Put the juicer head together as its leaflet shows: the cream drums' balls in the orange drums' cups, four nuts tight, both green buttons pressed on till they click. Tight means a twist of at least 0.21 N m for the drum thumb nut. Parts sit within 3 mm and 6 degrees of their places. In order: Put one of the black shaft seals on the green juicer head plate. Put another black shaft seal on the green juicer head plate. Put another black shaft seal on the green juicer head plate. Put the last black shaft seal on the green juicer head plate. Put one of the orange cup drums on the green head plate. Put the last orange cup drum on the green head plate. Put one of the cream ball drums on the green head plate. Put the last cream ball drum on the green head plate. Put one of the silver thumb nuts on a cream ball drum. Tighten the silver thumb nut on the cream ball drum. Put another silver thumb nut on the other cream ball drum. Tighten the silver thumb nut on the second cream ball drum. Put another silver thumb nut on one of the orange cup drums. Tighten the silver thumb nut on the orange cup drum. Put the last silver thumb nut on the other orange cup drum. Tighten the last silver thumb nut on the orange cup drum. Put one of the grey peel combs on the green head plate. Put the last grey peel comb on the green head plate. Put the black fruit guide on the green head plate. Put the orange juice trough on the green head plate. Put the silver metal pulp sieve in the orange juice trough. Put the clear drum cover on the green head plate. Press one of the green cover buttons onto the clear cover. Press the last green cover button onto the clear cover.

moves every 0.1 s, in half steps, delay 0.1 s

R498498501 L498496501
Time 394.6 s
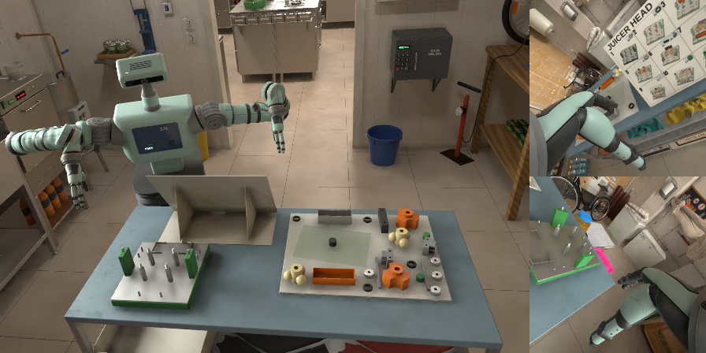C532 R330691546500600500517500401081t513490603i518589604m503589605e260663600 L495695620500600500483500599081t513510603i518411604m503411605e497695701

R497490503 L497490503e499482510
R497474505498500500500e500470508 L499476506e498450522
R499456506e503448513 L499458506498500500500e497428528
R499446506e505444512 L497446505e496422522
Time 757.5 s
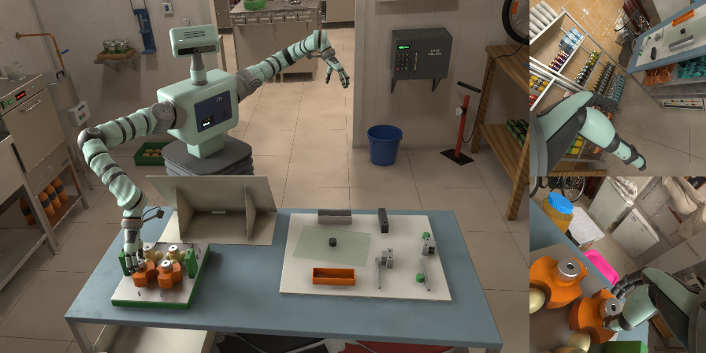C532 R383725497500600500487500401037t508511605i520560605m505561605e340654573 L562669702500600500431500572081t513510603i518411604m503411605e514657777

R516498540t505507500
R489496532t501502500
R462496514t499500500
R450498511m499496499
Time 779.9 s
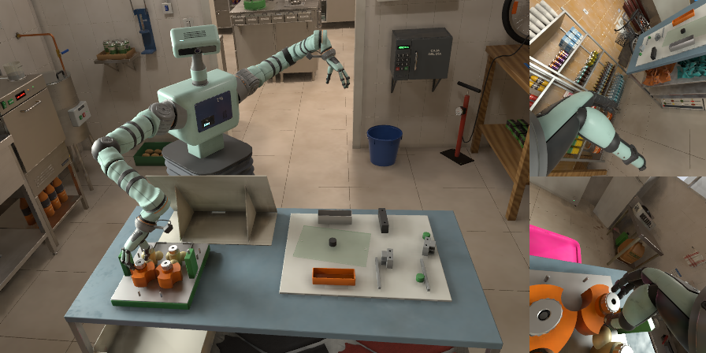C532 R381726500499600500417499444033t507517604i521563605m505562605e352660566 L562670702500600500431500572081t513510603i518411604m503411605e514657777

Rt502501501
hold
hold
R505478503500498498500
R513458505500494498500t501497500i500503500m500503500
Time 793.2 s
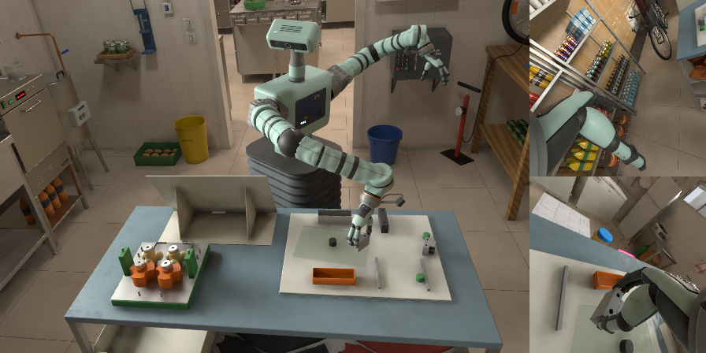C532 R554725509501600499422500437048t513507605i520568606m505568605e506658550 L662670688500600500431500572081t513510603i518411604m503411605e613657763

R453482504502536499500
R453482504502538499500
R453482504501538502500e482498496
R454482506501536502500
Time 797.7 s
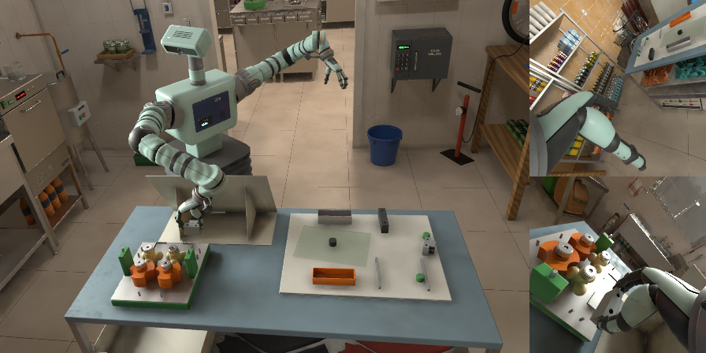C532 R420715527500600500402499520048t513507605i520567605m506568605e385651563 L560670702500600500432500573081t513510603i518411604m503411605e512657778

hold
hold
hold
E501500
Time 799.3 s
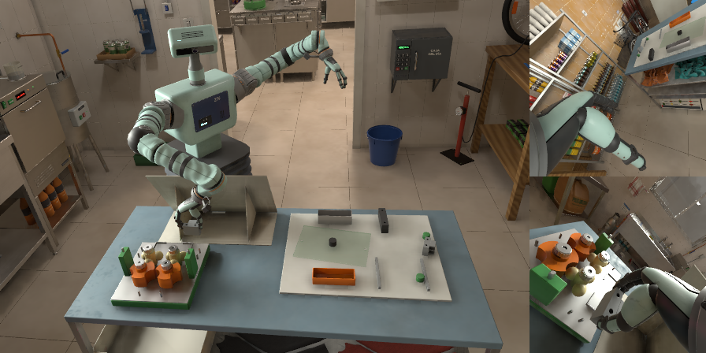C532 R419714527500600500402500520048t513507605i520567605m506568605e385651563 L560670702500600500432500573081t513510603i518411604m503411605e512657778

hold
hold
R485496502500510500500
R472496503500520500500
R466496504500524500500
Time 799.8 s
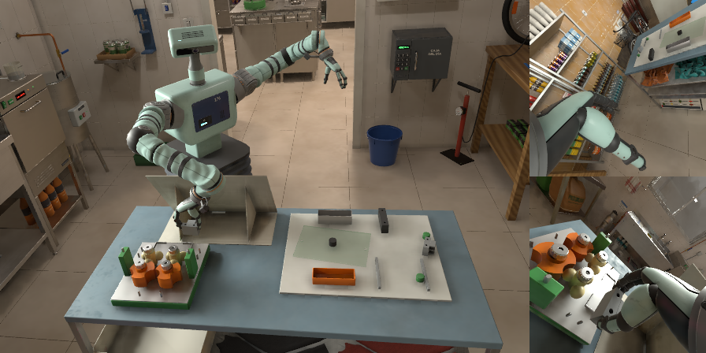C532 R417714527500600500403500525048t513507605i520567605m506568605e384651563 L560670702500600500432500573081t513510603i518411604m503411605e512657778

R460494504500528500500
R455494505500532500500
R453494505500536500500
R453494505500536500500
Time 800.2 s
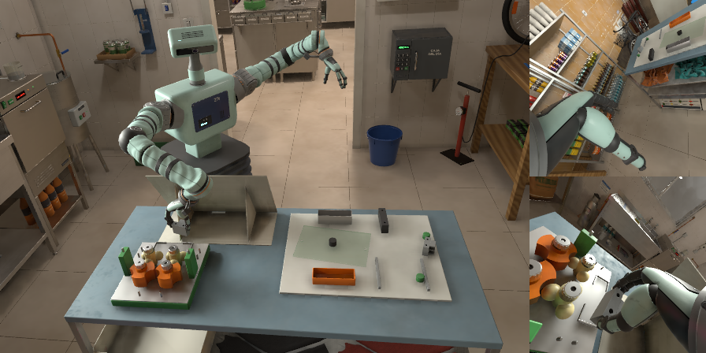C532 R409714528500600500411500546048t513507605i520567605m506568605e378651563 L560670702500600500432500573081t513510603i518411604m503411605e512657778

R453496507502536500500
R453496507502536500500
R453494505500536500500
R453494505500534500500
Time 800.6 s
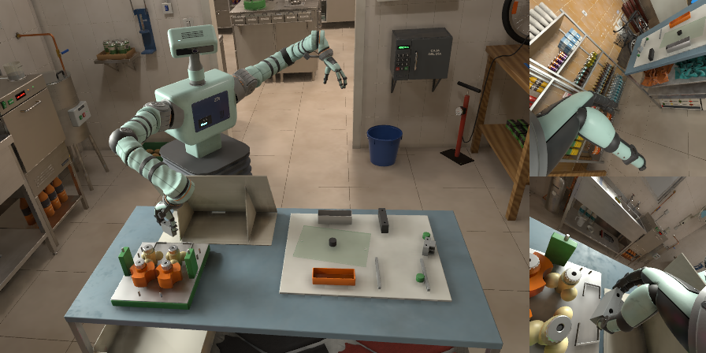C532 R399713529500600500427499569048t513507605i520567605m506568605e369652563 L560670702500600500432500573081t513510603i518411604m503411605e512657778

R453494507500534500500
R453496507500536500500
R453496505500536500500
R453500505500536500500
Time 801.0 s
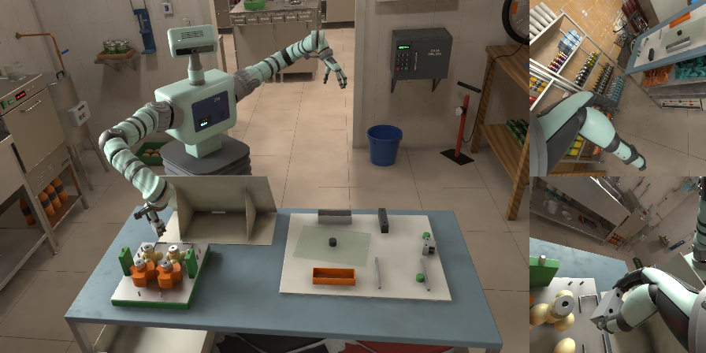C532 R389713530500600500449500586048t513507605i520567605m506568605e360652565 L559670702500600500432500573081t513510603i518411604m503411605e512657778

R453504507500536500500
R455508507502536500500
R457512506502534500500
R460518504500534500500
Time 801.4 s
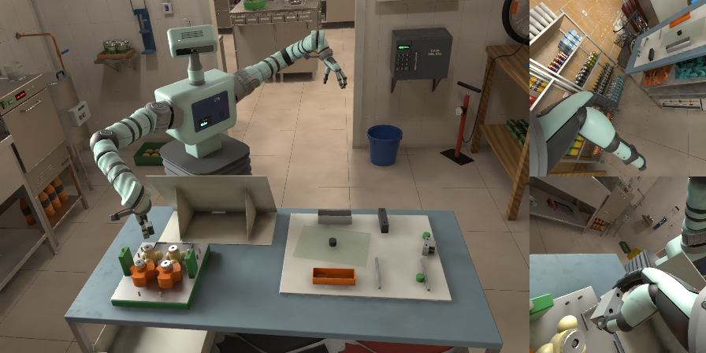C532 R379714531500600501474499597048t513507605i520567605m506568605e352654567 L559670702500600500432500573081t513510603i518411604m503411605e512657778

R466522506498534500500
R472524505500532500500
R479524503500528500500
R487522503500522500500
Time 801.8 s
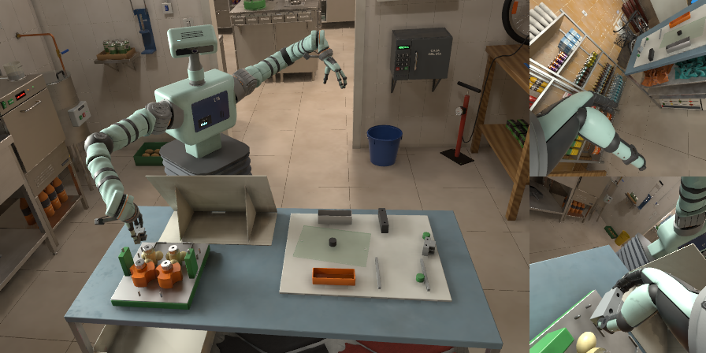C532 R372720531500600501499499600048t513507605i520567605m506568605e346657569 L559669702500600500432500573081t513510603i518411604m503411605e512657778

R491520504500520500500
R493518502500516500500
R496514501498512500500
R498516501
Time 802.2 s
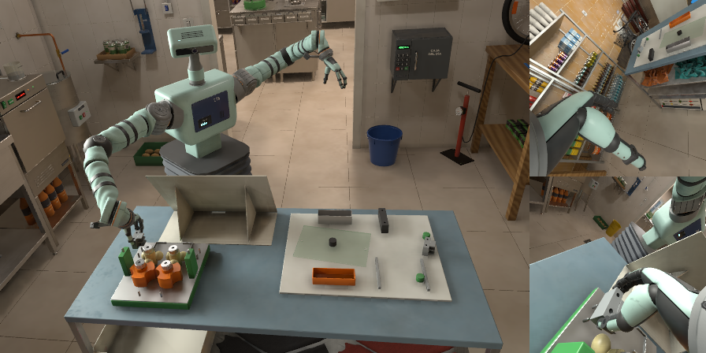C532 R370725531500600501513499599048t513507605i520567605m506568605e344659570 L559670702500600500432500573081t513510603i518411604m503411605e512657778

R497520503
R497516503500502500500
R498506501
R500500502
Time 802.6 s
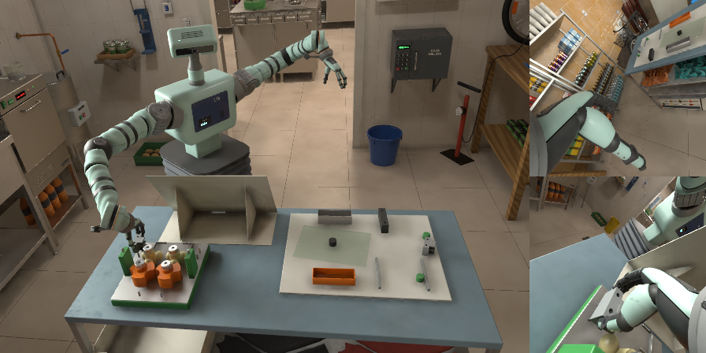C532 R370729531500600501515499599048t513507605i520567605m506568605e344661570 L559670702500600500432500573081t513510603i518411604m503411605e512657778

R500498502
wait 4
R501496504
hold
hold
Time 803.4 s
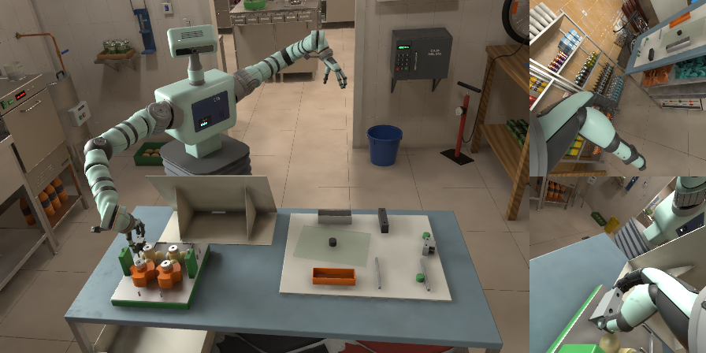C532 R370729531500600501515499599048t513507605i520567605m506568605e344661570 L559670702500600500432500573081t513510603i518411604m503411605e512657778

hold
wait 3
R498500500
R499504498
R499506498498498501500
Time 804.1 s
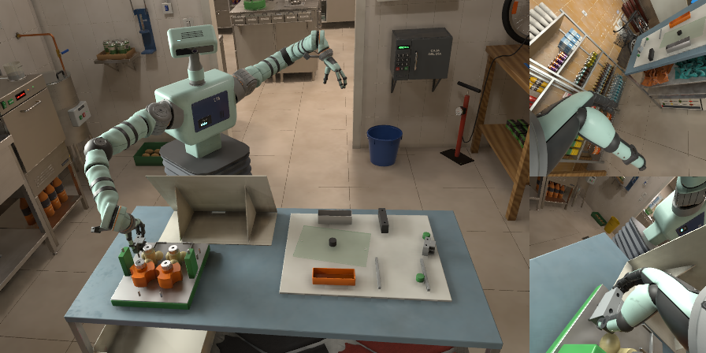C532 R370730531500600501515499599048t513507605i520567605m506568605e344662570 L559670702500600500432500573081t513510603i518411604m503411605e512657778

R500504500
R500502502
R500504502
R500506502
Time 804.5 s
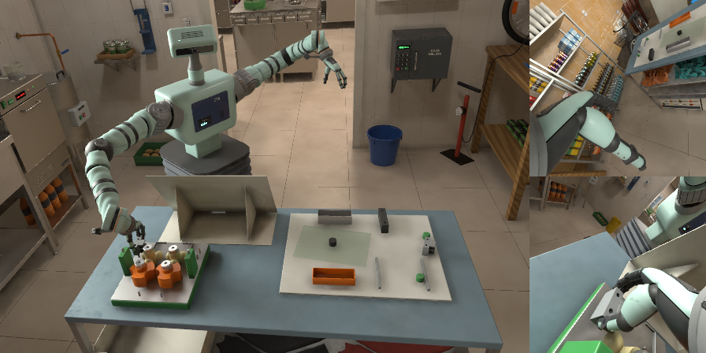C532 R370731531499600500514501599048t513507605i520567605m506568605e344662570 L559670702500600500432500573081t513510603i518411604m503411605e512657778

R500506502
R498508501
R498508501
R498506501
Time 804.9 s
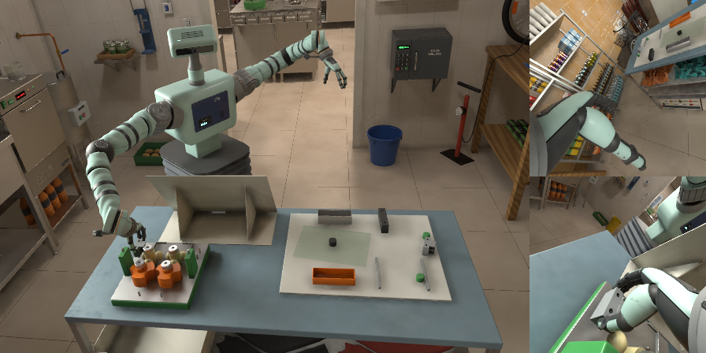C532 R370734531500600500514500599048t513507605i520567605m506568605e345664569 L559670702500600500432500573081t513510603i518411604m503411605e512657778

R498506501
R500506502
R500508500
R500506500
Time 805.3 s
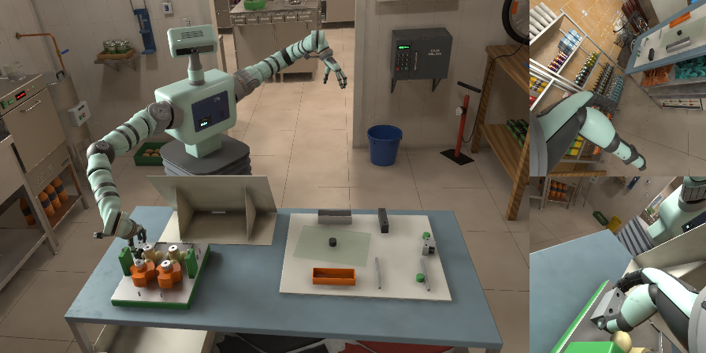C532 R370736531499600500514500599048t513507605i520568605m506568605e345665569 L559670702500600500432500573081t513510603i518411604m503411605e512657778

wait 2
R498500501t502518498i500491499m499492498
Rt500503500i500498500m500498500
Rt500499500i500501500m500501500
Rt500499500i500502500m500501500
Rt500499500i500502500m500502500
Rt500498500i500502500m500502500
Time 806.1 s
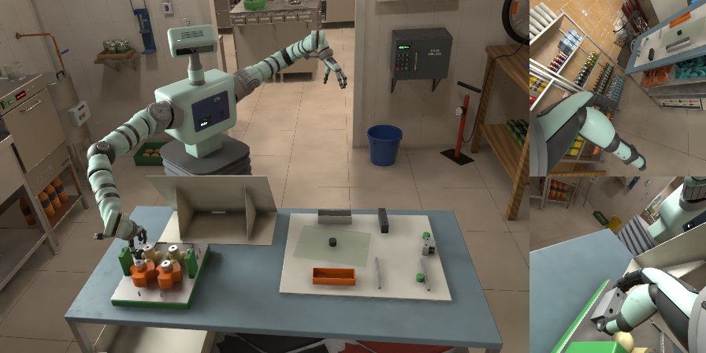C532 R370737531499600500514501599052t513505604i520569605m506570605e345665569 L560670702500600500432500573081t513510603i518411604m503411605e512657778

Rt500494500i500507500m500508500
Rt500495500i500507500
R500496502t500497500
hold
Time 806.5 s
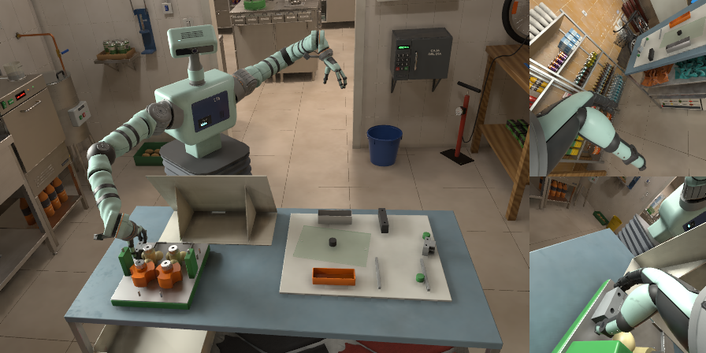C532 R370737531499600500514501599063t513500605i520575605m506576605e345665569 L559670702500600500432500573081t513510603i518411604m503411605e512657778

R500490502t500501500
R500472502500498500500
R500460502500490500500
R500464502500482500500
